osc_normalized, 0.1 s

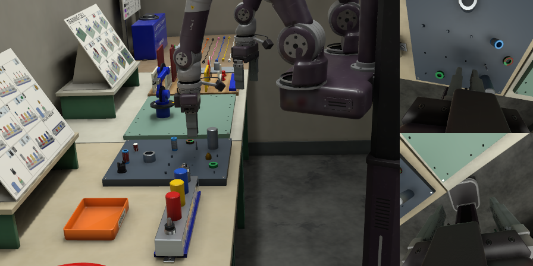R 352 -81 155, 0 0 -100, 0 -100 0, 94. L 381 224 81, -1 1 -100, 43 -90 -1, 20. Base. Camera -443 1526 648, 49 -80 -35, -86 -50 -6

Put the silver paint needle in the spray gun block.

[0.000, 0.000, 0.000, 0.000, 0.000, 0.000, -1.00, 0.036, -0.084, -0.038, 0.001, 0.000, -0.012, 0.58, 0.000, 0.000, 0.000]
